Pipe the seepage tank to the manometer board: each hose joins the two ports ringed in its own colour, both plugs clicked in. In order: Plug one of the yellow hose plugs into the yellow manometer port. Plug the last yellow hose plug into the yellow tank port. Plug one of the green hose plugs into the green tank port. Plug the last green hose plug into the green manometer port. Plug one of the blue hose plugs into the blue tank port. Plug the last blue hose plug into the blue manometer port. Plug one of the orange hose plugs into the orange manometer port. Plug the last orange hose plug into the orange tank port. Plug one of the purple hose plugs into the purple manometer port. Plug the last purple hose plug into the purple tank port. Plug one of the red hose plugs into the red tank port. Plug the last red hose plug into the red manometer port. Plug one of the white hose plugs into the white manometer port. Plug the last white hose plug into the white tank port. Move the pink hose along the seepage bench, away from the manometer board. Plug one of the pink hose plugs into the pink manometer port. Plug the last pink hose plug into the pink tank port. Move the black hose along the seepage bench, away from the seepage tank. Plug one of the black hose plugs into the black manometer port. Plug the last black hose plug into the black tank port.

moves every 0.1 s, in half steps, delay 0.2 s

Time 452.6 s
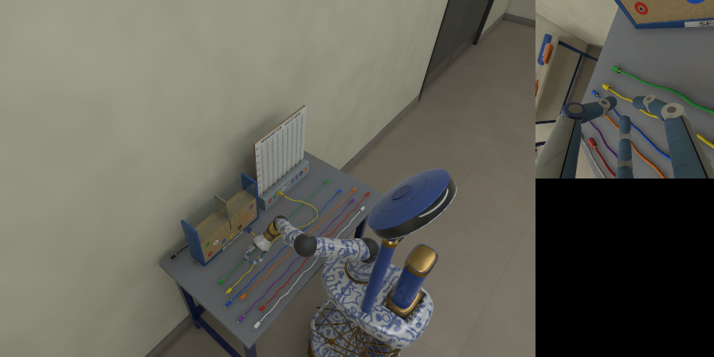C547 R463918505437565459548575545027t500478647i518511647m482511647e531833470

R455526433503480487500
R464532447501488489500e485540489
R472532463499494493500
R478526474500496497500
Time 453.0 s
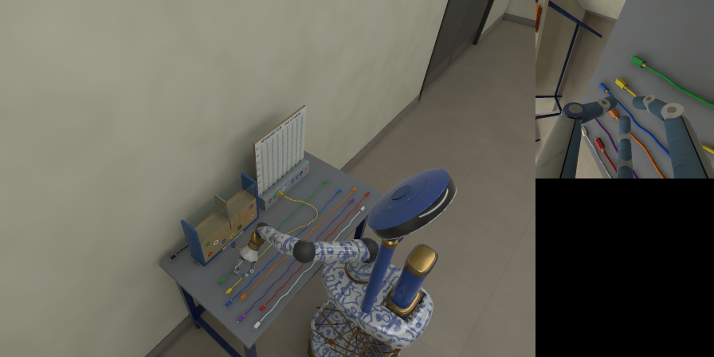C547 R453922489453573451548568555027t500478647i518511647m482511647e529838465

R488516486
hold
hold
hold
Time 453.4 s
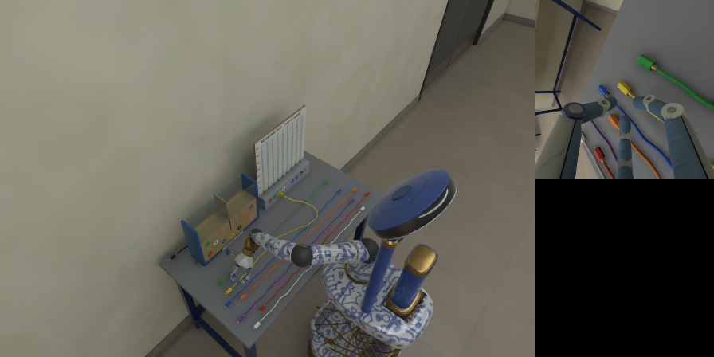C547 R449927484457575449549567557027t500478647i518511647m482511647e527844464

R500500500
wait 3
R485514489
R474532478
R471540477
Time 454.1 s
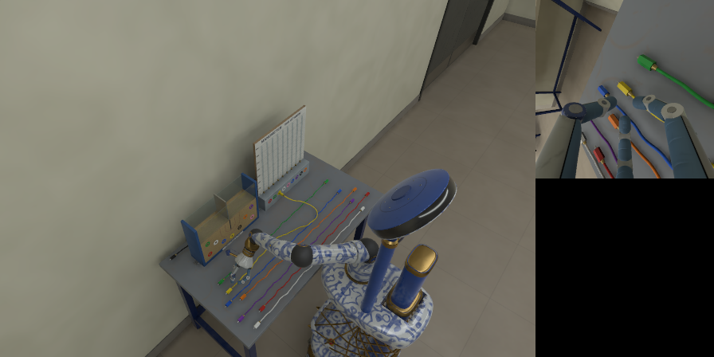C547 R449928484456574450548567557027t500478647i518511647m482511647e527845464

R480540483
R489534491498500501500
R496528495
R500516500
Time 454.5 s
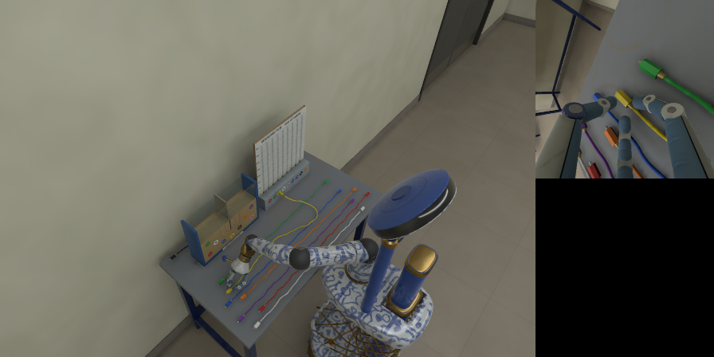C547 R444935480457575449548566557027t500478647i518511647m482511647e525850464

hold
Ri501505501m499504501
Rm499505502
Rt500502500i490498501m511497501
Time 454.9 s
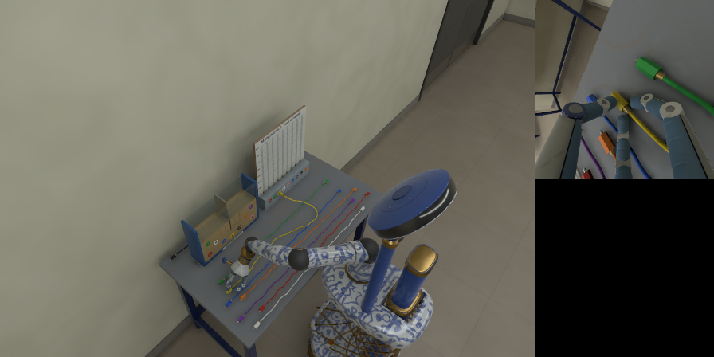C547 R443938480456574449548567556024t500478647i518506645m482507645e524852465

Ri483495497m517495497
Rt500502500i485496497m514496497
Ri493501500m506501500
Ri494503499m506503499
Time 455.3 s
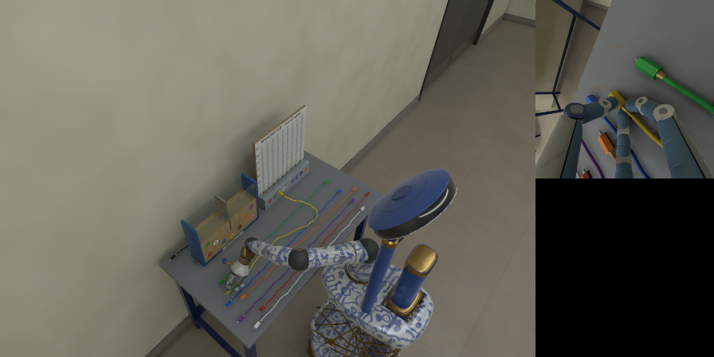C547 R443939480456574449548567556011t500480647i510503646m490503646e524853465

Rt500502499i495503499m506503499
Rt500501499i495503499m505503499
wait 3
R500484503498502501500
R502464509497506503500
R511452522488516507500t500499501i494500498m506500498e510466499
R517452536481526511500i491497497m510497497
